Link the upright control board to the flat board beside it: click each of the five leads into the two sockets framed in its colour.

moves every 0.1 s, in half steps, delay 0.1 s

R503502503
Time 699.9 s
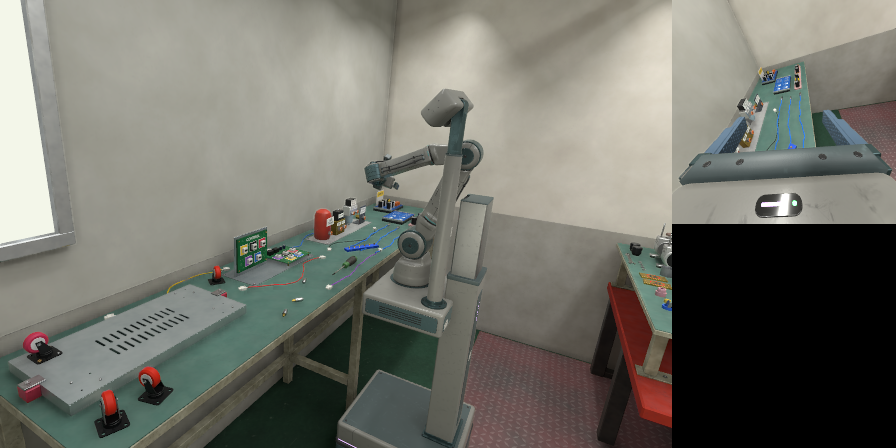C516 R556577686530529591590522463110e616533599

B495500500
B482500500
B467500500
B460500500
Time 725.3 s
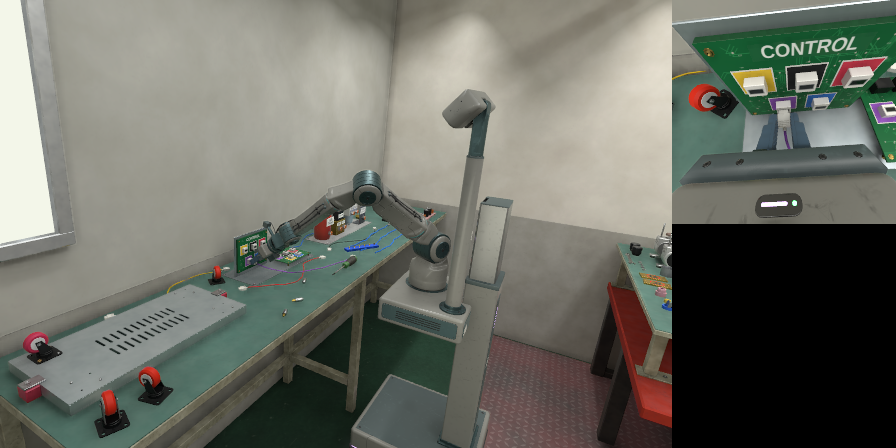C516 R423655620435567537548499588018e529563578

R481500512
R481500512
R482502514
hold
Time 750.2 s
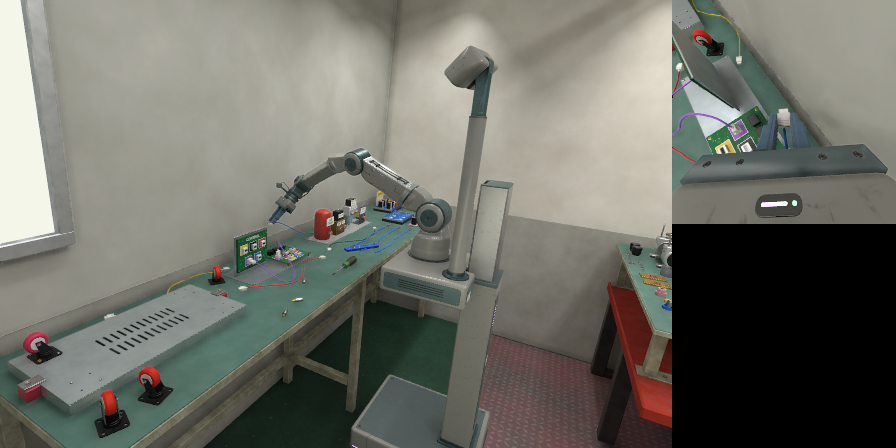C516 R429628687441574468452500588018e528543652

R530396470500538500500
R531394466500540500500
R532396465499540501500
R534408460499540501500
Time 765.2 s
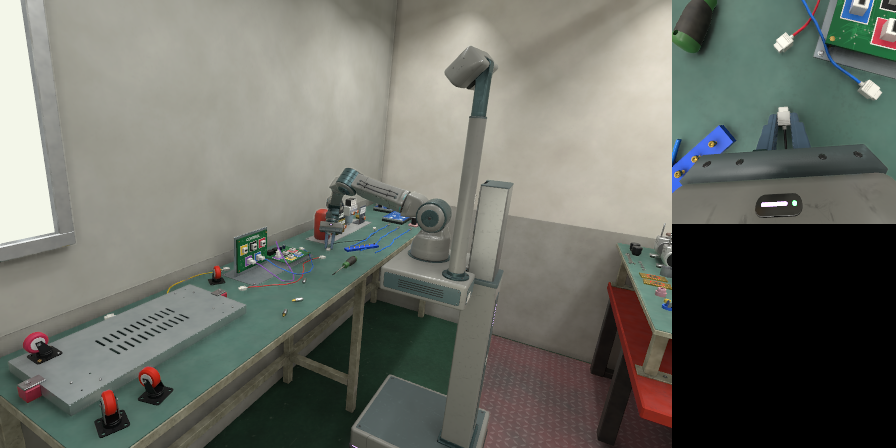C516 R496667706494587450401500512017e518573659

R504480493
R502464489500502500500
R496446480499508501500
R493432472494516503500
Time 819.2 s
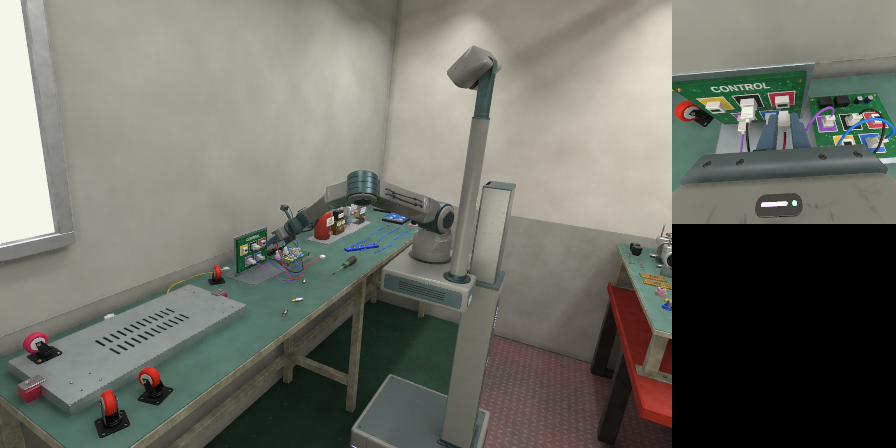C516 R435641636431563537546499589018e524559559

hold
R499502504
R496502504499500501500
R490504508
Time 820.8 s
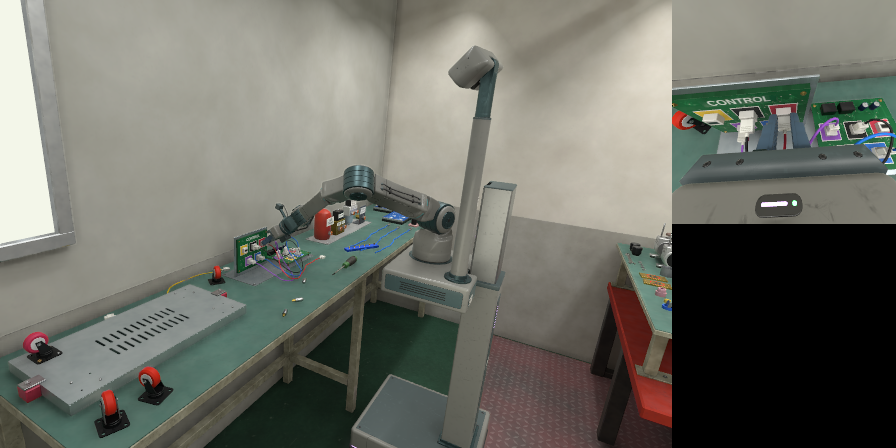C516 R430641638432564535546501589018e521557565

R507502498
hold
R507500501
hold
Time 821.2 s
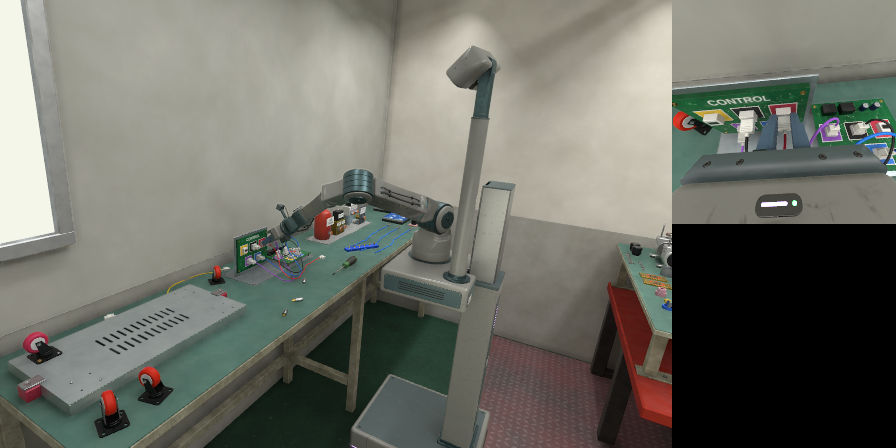C516 R430641638431562536546501589018e521559563

R508500500
R507500498500500500510
hold
hold
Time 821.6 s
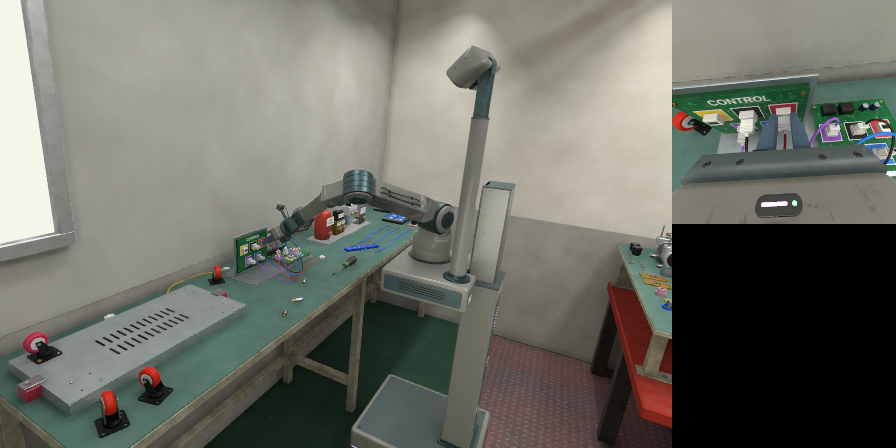C516 R431641638430562536546501589028e522559562

R504502501
R503504506
hold
hold
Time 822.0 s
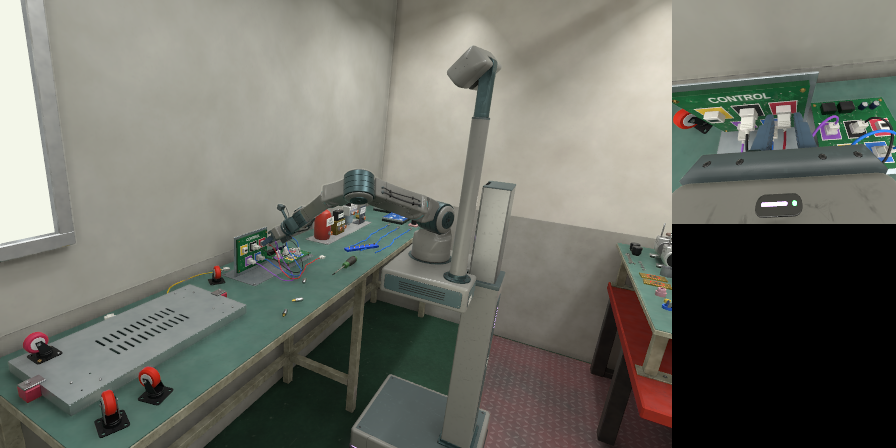C516 R431641638431562536546501589028e522559562

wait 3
R504498498
R508494497
R521482492
R534470490500502500500
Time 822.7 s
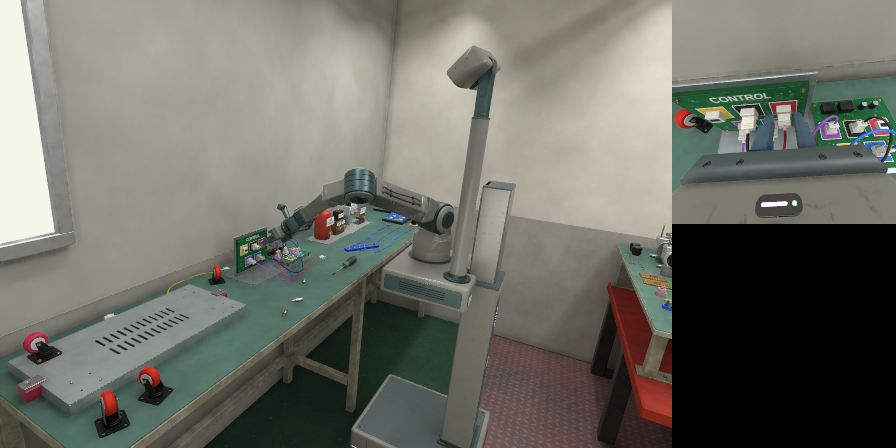C516 R432640637431562536546501589028e523557561

R545456489499510499500
R552450496499518499505
R559454516500532500500
R562468533501546499500
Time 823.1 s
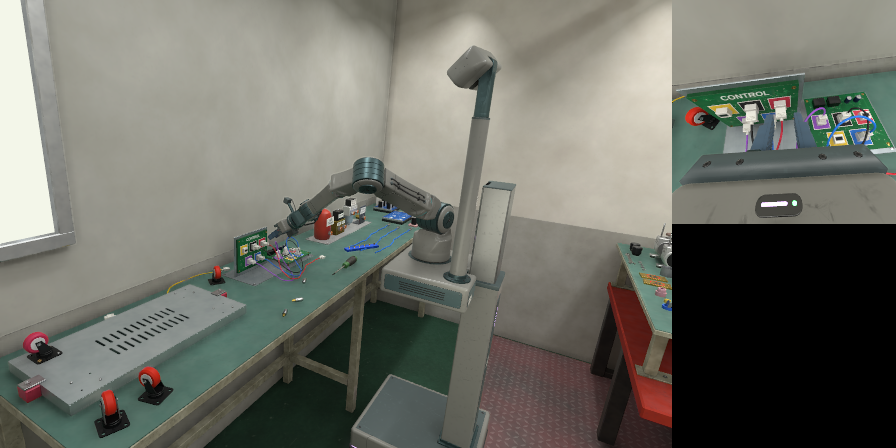C516 R441630636434563541554501584033e532545560

R566484544499558499500
R566492552499566499500
R569500555499568499500
R569502555499570499500e485478552
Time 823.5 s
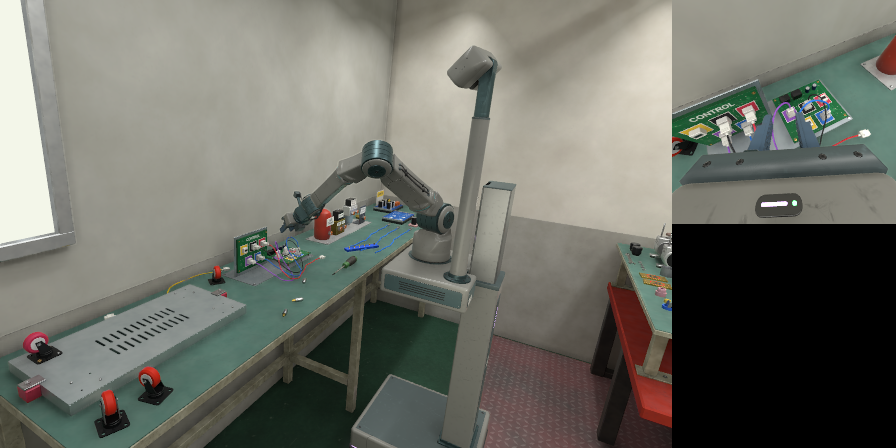C516 R454626645457563564584501555033e534534568

R569504555499570499500e478488556
R568502556499568499500e475492566
R569504555499568499500e471496574
R568502554499568499500e470500578
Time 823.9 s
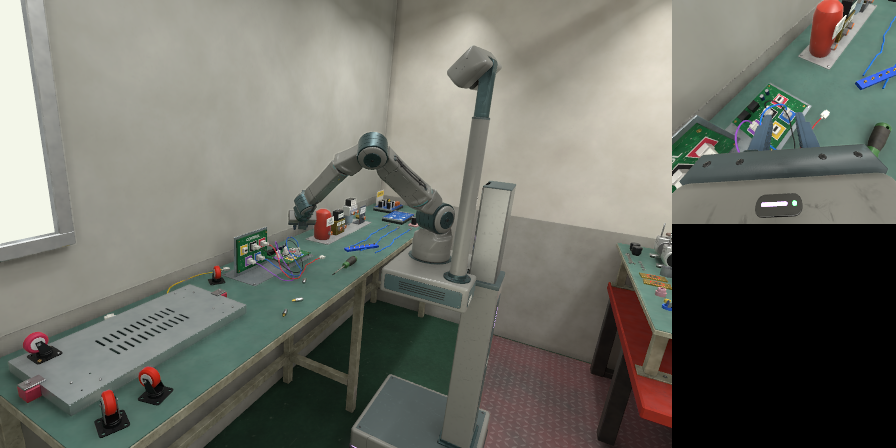C516 R467627657493564576600501509033e530531583

R566510555499568499500e465512577
R565520554500564500500e463522580
R557542550500556500500e461532581
R550564543500546500500e459544574
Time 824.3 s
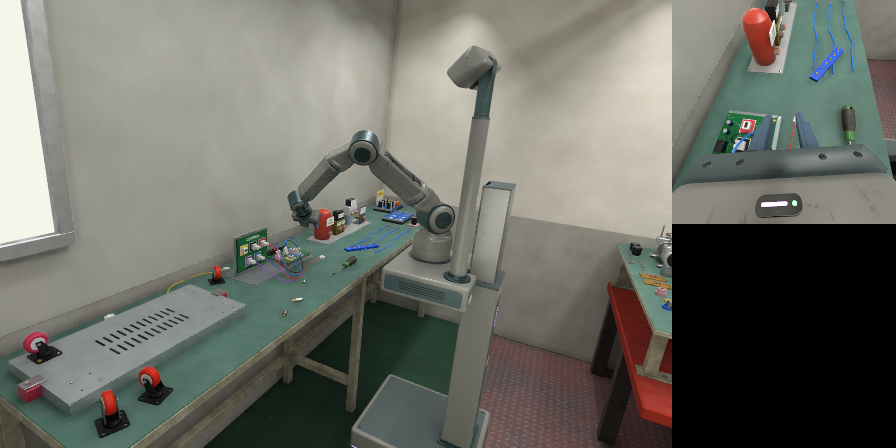C516 R480629668528565571593501463033e523534601

R537586534499532499500e457556561
R524596524500518500500e458562540
R516594518500508500500e461562516
R510580512
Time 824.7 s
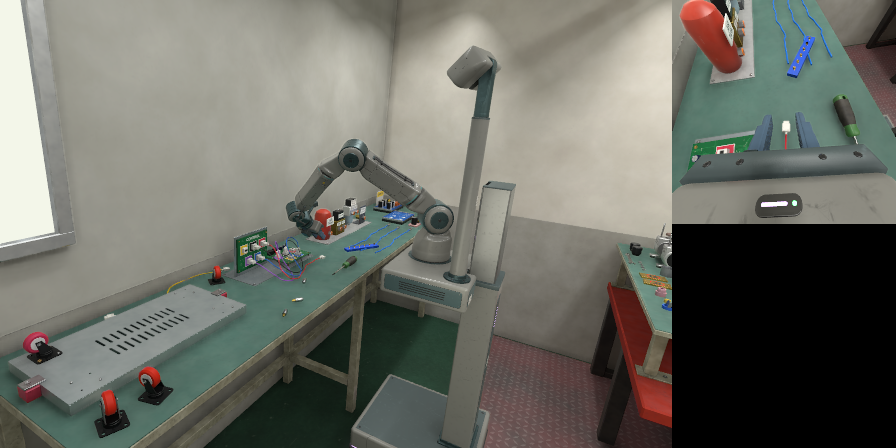C516 R487647674542565563583500444033e515545612

R508558510
R505538507
R503520506
R502510504
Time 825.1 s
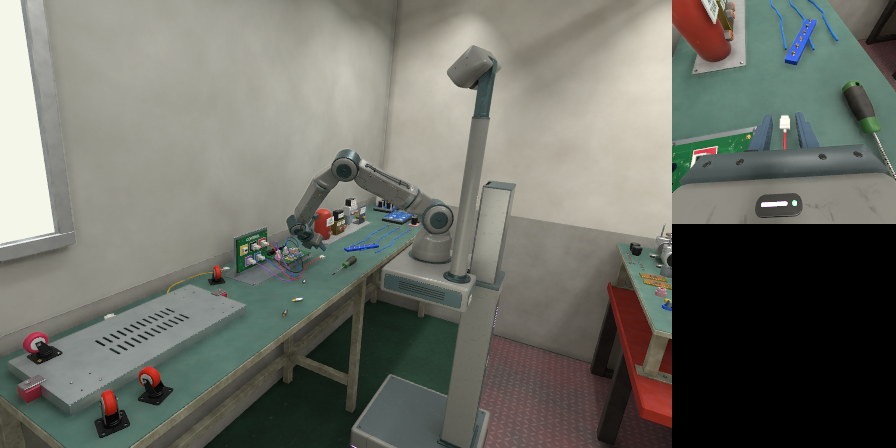C516 R488658676543565563583500444033e512551613

R501504501
hold
hold
hold
R502504504
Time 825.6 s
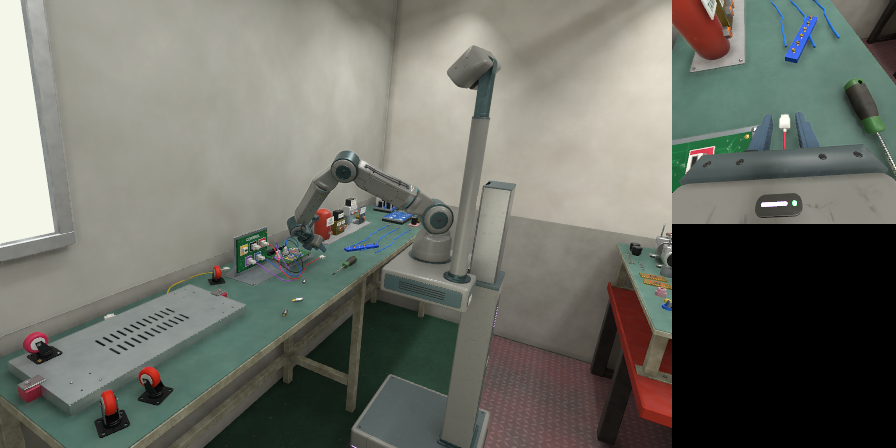C516 R488658676542565563583500444033e512551613

R503510506
R505522507500498500500
R506532508
R506536508500498500500
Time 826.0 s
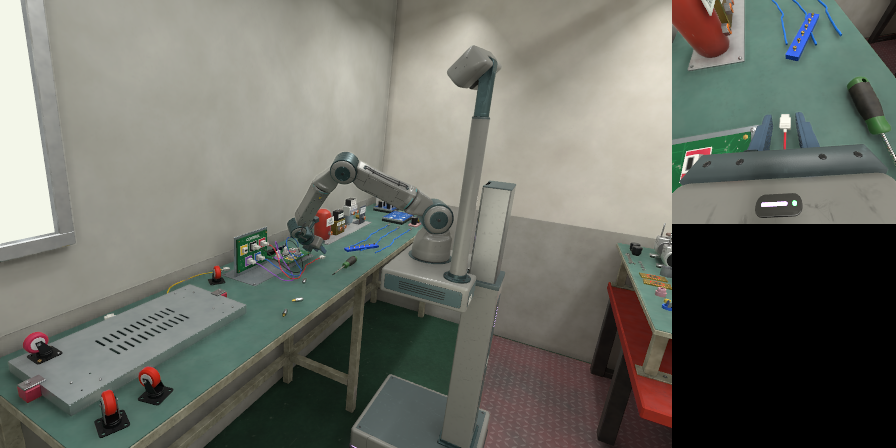C516 R488662677542565564583500445033e510554613

R505534507
R503524506
R503516503
R500508503
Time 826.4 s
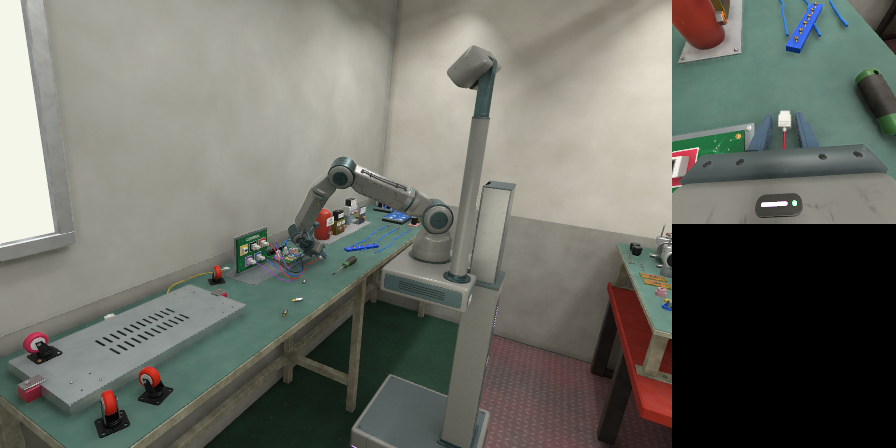C516 R489667678542565564584500445033e509558614

hold
hold
R501502501500500500467
hold
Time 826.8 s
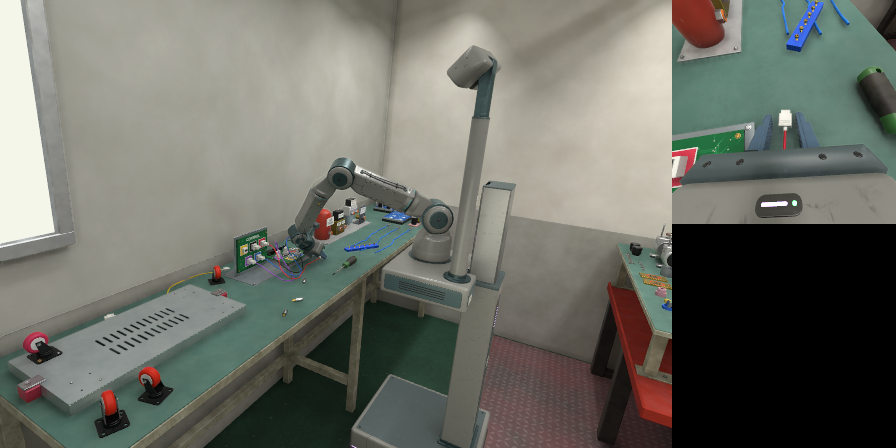C516 R489667678542565564584500445018e509558614

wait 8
R501500501
R501494501
R503482500
R501468499
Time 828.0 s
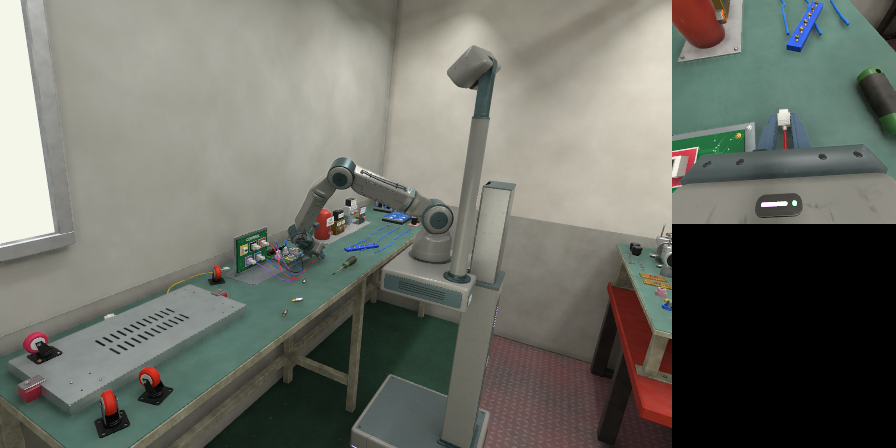C516 R488666678542565564584500445018e509556614

R500448497
R497430494
R494414492499498499500
R494408489497494497500
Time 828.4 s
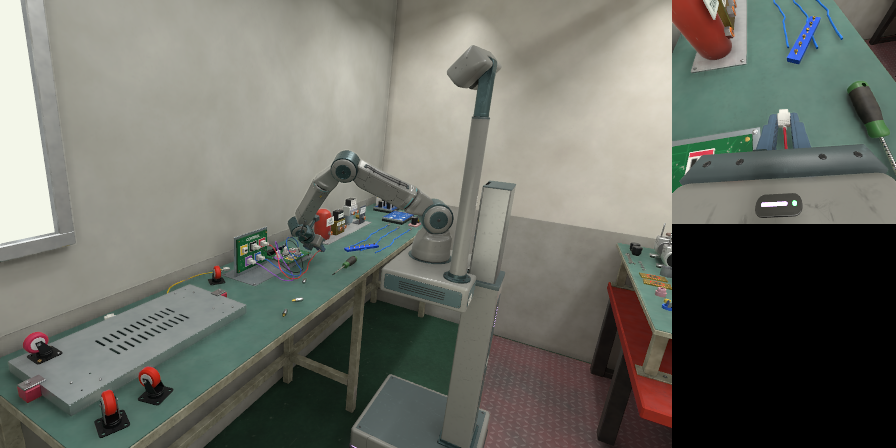C516 R488654677541565564584500446018e514546613

R491410489494486492500
R488418492491478486500
R489432498488468481500
R490448502485458478500e529462486
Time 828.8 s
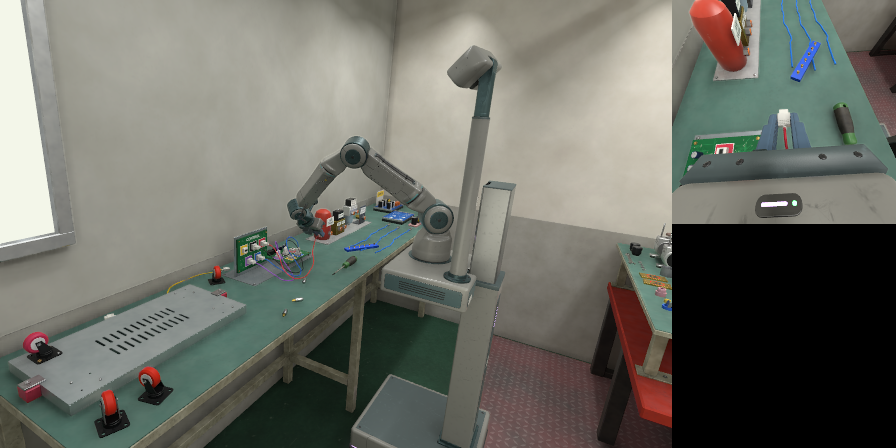C516 R485636674538565566590492457018e522534613

R489462506483450474500
R489472506484446470500
R489482509484444467500
R489490509484442467500
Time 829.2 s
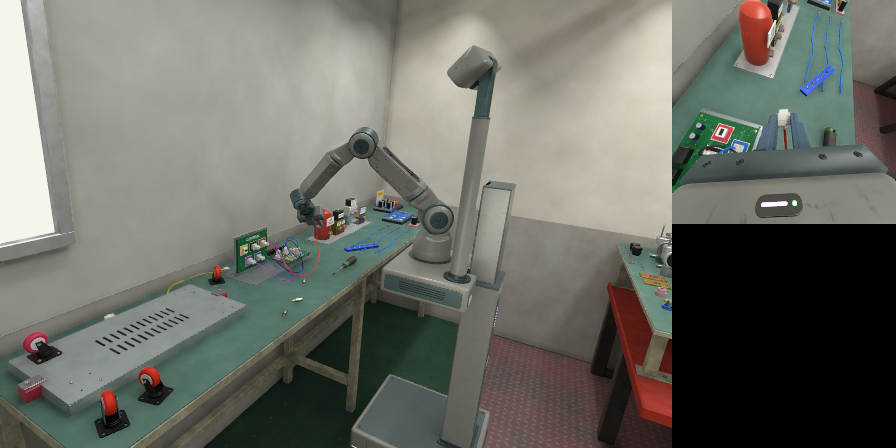C516 R483628675526566570595470493018e528527613

R488496508486442468500
R488500508487444467500
R488500508490444466500
R489502509491442465500
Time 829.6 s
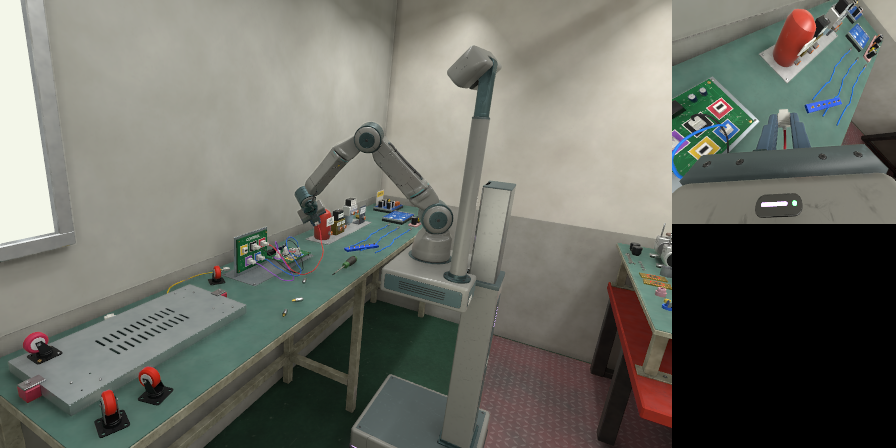C516 R480627676513568573579449533018e532523616

R489502509493442466500
R488502508493442466500
R489502509496442466500
R489502509497442465500
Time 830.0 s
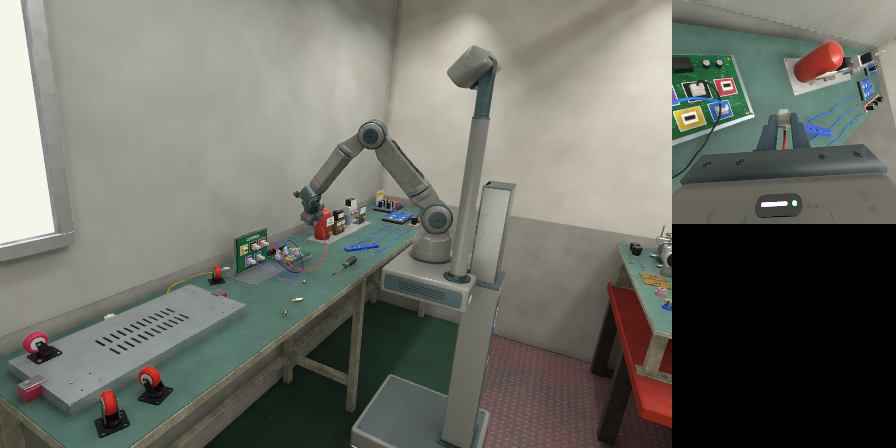C516 R477627677499569572544435562018e536520619

R489500509500442465500
R488502508501442466500
R488502508503442467500
R488502508503442467500
